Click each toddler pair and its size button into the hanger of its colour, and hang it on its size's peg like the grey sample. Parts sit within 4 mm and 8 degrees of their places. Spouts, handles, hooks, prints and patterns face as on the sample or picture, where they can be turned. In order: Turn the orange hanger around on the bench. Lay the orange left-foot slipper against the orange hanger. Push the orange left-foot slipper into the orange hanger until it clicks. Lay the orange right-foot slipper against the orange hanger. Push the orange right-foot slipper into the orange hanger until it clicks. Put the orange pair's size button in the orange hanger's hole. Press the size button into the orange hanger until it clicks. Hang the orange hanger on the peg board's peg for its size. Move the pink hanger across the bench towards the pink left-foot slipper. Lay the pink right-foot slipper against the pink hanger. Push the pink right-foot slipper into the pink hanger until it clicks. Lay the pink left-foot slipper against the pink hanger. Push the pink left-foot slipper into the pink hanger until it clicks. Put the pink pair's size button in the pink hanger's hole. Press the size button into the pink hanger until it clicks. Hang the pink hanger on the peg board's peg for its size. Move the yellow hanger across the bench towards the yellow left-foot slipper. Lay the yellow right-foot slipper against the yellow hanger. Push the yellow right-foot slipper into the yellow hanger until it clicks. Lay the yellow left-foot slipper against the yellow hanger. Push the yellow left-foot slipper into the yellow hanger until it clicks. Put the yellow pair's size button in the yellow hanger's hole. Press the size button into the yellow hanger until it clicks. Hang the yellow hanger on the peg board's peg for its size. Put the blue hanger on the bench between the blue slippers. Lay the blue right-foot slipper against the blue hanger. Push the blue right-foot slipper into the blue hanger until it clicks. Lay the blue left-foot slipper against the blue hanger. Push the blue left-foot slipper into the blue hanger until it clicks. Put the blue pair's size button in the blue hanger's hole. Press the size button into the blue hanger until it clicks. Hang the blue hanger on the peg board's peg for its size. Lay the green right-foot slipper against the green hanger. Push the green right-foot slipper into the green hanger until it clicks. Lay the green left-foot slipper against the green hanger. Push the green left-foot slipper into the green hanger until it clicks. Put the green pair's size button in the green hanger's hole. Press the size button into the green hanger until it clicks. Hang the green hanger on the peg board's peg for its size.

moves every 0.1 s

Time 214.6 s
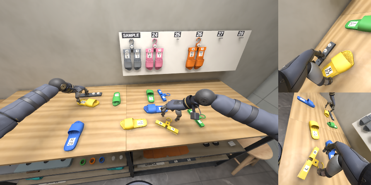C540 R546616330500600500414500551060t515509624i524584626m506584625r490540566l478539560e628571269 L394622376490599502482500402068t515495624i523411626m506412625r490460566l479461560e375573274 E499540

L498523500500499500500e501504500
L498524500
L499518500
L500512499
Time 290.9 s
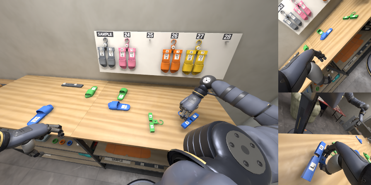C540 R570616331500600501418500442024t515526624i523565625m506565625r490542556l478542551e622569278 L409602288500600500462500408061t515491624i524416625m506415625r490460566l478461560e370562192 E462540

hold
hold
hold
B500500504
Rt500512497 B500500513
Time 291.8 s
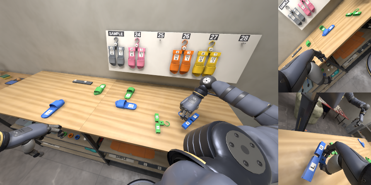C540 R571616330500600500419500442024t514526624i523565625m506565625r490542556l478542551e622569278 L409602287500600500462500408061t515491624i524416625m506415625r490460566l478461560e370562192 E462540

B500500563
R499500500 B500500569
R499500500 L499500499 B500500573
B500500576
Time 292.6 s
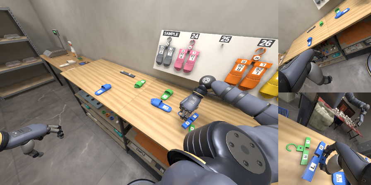C540 R570616330500600500419500441024t514526624i523565625m506565625r490542556l478542551e622569278 L409602287500600500462500408061t515491624i524416625m506415625r490460566l478461560e370562192 E462540

B500500565
B500500558
L501500500 B500500549
R501500500 B500500539
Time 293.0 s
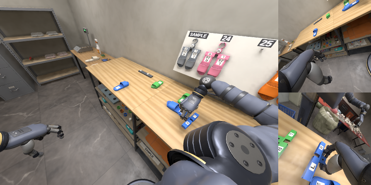C540 R570616330500600500419500441024t514526624i523565625m506565625r490542556l478542551e621569280 L409602287500600500462500408061t515491624i524416625m506415625r490460566l478461560e370562189 E462540

B500500529
L501500501 B500500518
R501500499
B504500500
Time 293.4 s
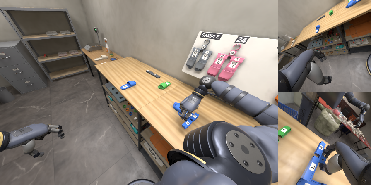C540 R571616330500600500419500441024t514526624i523565625m506565625r490542556l478542551e622569278 L409602287500600500462500408061t515491624i524416625m506415625r490460566l478461560e370562192 E462540

B511500499
B520500499
L498501503 B527500499
B534500499
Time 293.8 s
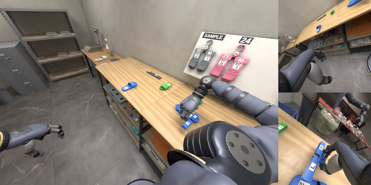C540 R571616330500600500419500441024t514526624i523565625m506565625r490542556l478542551e621569278 L409602288500600500462500408061t515491624i524416625m506415625r490460566l478461560e370562192 E462540

B540500500
L500500500 B546500500
R500500501 B552500500
B557500500
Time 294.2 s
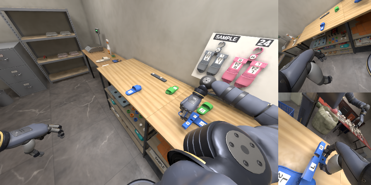C540 R571616330500600500419500441024t514526624i523565625m506565625r490542556l478542551e619569281 L409602288500600500462500408061t515491624i524416625m506415625r490460566l478461560e368562195 E462540

B562500500
B565500500
B568500499
B570500499
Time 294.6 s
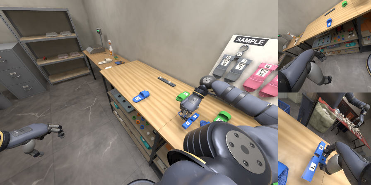C540 R571616330500600500419500441024t514526624i523565625m506565625r490542556l478542551e622569278 L409602288500600500462500408061t515491624i524416625m506415625r490460566l478461560e370562192 E462540

B571500499
B571500500
B571500500
B570500500
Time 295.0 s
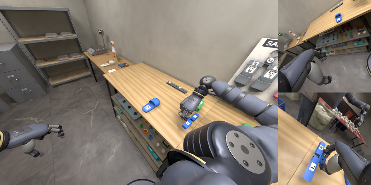C540 R571616330500600500419500441024t514526624i523565625m506565625r490542556l478542551e622569278 L409602287500600500462500408061t515491624i524416625m506415625r490460566l478461560e370562192 E462540

B568500500
B565500499
B561500499
B557500500
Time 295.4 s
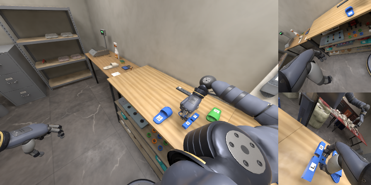C540 R571616330500600500419500441024t514526624i523565625m506565625r490542556l478542551e622569278 L409602287500600500462500408061t515491624i524416625m506415625r490460566l478461560e370562192 E462540

B552500500
B546500500
B540500500
B534500500
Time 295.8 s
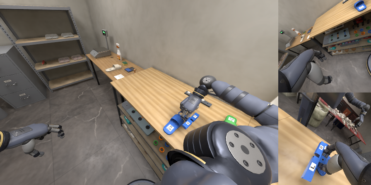C540 R571616330500600500419500441024t514526624i523565625m506565625r490542556l478542551e622569277 L409602287500600500462500408061t515491624i524416625m506415625r490460566l478461560e370562192 E462540

B527500500
B519500500
B511500500
B504500499
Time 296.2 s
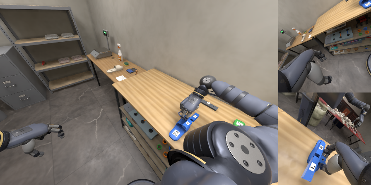C540 R571616330500600500419500441024t514526624i523565625m506565625r490542556l478542551e622568277 L409602287500600499462500408061t515491624i524416625m506415625r490460566l478461560e370562192 E462540

B500500493
B500500481
R501500499500501500500 B500500468
B500500457
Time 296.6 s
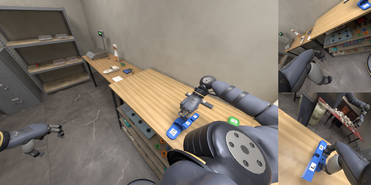C540 R571616330500600500419500442024t514526624i523565625m506565625r490542556l478542551e622569278 L409602288500600500462500408061t515491624i524416625m506415625r490460566l478461560e370562192 E462540

L501500501 B500500447
B500500439
L501500501 B500500432
R501500500 B500500427
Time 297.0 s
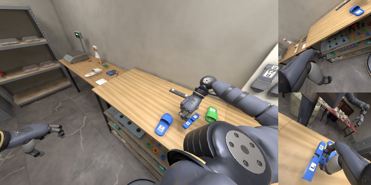C540 R571616330500600500419500442024t514526624i523565625m506565625r490542556l478542551e622569277 L409602288500600500462500408061t515491624i524416625m506415625r490460566l478461560e370562193 E462540

B500500424
B500500423
B500500424
B500500427
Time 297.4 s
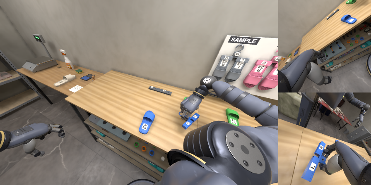C540 R571616330500600500419500442024t514526624i523565625m506565625r490542556l478542551e622569277 L409602288500600500462500408061t515491624i524416625m506415625r490460566l478461560e370562193 E462540

B500500433
B500500440
B500500449
B500500459
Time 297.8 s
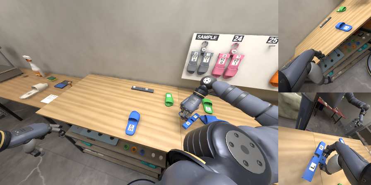C540 R571616330500600500419500442024t514526624i523565625m506565625r490542556l478542551e622569277 L409602288500600500462500408061t515491624i524416625m506415625r490460566l478461560e370562193 E462540

L499500499 B500500470
R499499500 B500500482
R498499500 L499500499
L499500499
